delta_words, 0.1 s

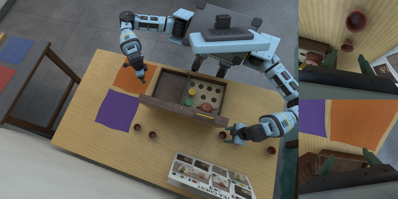R -163 1086 583, 9 100 1, -10 0 100, 87. L 326 1142 192, -41 90 11, -26 0 -97, 65. Base. Camera 1222, -11 93 35, 99 11 0

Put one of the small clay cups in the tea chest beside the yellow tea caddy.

L left 3 down 4 away 1 tipaway 0 B500500500
